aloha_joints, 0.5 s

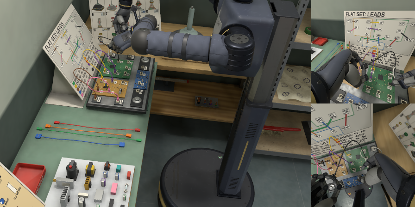R joints 66 60 -71 89 91 -76 80, 533 -278 974, -29 69 -66, 53 -45 -72, 12, tips 15 28 124, 15 65 126, 6 44 74, -10 40 66, -21 39 60. L joints 85 -9 -106 83 -139 82 -30, 541 -172 969, 27 -42 -87, -80 -59 3, 5, tips 18 -32 107, 18 -59 108, 7 -45 63, -10 -43 56, -22 -42 51. Torso joints 756. Base. Camera 308 1279 1899, 1 -76 -65, -99 -8 7
[1.475, -0.150, -1.852, 1.454, -2.422, 1.438, -0.526, 0.05, 0.018, -0.032, 0.107, 0.018, -0.059, 0.108, 0.007, -0.045, 0.063, -0.010, -0.043, 0.056, -0.022, -0.042, 0.051, 1.152, 1.044, -1.235, 1.560, 1.583, -1.328, 1.388, 0.12, 0.015, 0.028, 0.124, 0.015, 0.065, 0.126, 0.006, 0.044, 0.074, -0.010, 0.040, 0.066, -0.021, 0.039, 0.060, 0.756, 0.000, 0.000, 0.000]

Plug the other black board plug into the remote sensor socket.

[1.475, -0.150, -1.853, 1.454, -2.422, 1.437, -0.527, 0.00, 0.018, -0.036, 0.105, 0.019, -0.053, 0.105, 0.007, -0.044, 0.063, -0.011, -0.042, 0.056, -0.021, -0.041, 0.052, 1.187, 0.855, -1.237, 1.465, 1.702, -1.452, 1.692, 0.12, 0.015, 0.028, 0.124, 0.014, 0.065, 0.125, 0.006, 0.043, 0.074, -0.010, 0.040, 0.066, -0.021, 0.039, 0.060, 0.756, 0.000, 0.000, 0.000]
